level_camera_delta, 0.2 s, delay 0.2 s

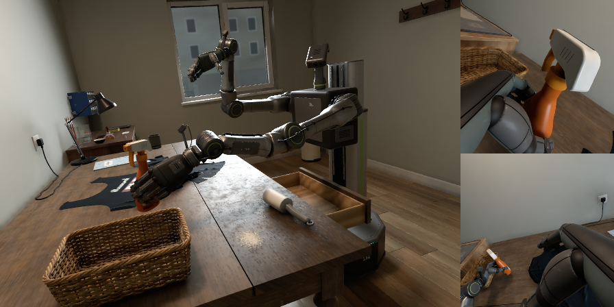R -102 -47 1259, 1 64 -77, -100 -4 -4, 114, tips 18 -13 147, 25 124 148, 5 125 149, -15 125 145, -33 123 122. L -310 288 811, -77 53 35, 41 -1 91, 70, tips 17 -12 148, 25 -98 149, 4 -103 149, -15 -101 144, -32 -97 130. Camera 1172, -3 26 97, 99 12 0

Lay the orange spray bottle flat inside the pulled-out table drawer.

R500462501500500500500 L500459501500500500485t503457490i499525496m501515498r500506500l500500500
